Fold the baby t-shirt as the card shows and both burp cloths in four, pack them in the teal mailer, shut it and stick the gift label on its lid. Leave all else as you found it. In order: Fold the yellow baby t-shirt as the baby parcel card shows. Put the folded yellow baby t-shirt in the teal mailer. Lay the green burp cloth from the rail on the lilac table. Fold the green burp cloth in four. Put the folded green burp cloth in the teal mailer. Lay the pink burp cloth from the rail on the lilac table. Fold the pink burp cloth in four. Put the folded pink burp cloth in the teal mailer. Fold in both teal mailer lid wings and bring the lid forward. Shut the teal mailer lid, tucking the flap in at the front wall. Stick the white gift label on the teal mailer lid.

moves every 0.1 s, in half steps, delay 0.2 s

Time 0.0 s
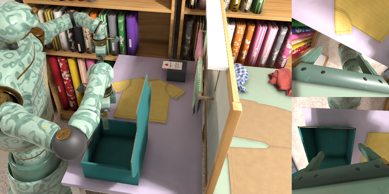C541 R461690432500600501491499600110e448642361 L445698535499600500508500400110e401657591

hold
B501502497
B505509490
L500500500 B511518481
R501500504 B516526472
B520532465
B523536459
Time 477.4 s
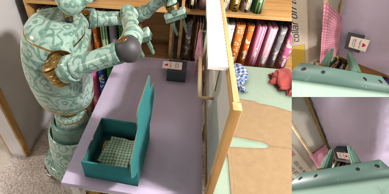C541 R505669517542591502410541514043e486617443 L551667565539591486411541520043e485662607

B501502502
B501501502
hold
hold
hold
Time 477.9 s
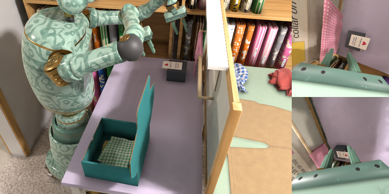C541 R505668519542591503410541513043e488617445 L551667568539591486411541519043e485662609

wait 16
R506498503 L503498503
R517496506 L507498507500498500500
R532494513500502500500 L513496513
R545490517 L517496517500498500500
R557488523500502500500 L521496521500498500500
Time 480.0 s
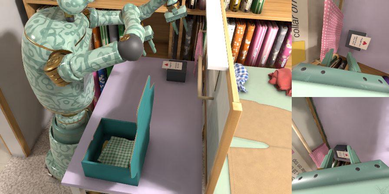C541 R508668520542591503410541513043e488617446 L553667569539591486411541518043e485662608

R564488524 L524496524
R569490524500502500500 L527494524500498500500
R571492523 L527494521500496500500
R568492520 L525496517
R564492516 L523498514501498499500
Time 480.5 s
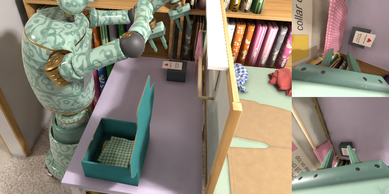C541 R524666526541591502410540515043e489618454 L559666574539591487410540517043e486660606

R559496511 L521498510
R558498510 L518498507
R558498510 L517498503
R558498510 L517500503
R558500507 L517500503
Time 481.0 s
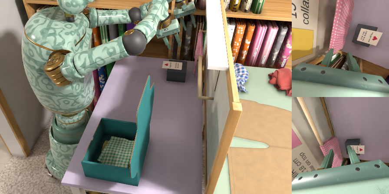C541 R540665529541591502410540515043e490621462 L565666577539591488410541516043e488657602

R557500506 L516498504
R552500504500502497500 L516498501
R549498504 L516500501
R544498504 L516500501
R537500503 L516500501
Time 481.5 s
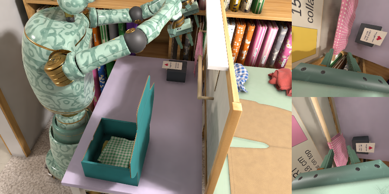C541 R555665531541591501410540516043e490625473 L570666578539591488410541516043e489655599

R530504501 L514504500
R525506500 L514508500
R524512501 L514510500
R520514500 L514512500
R516512499 L513512499
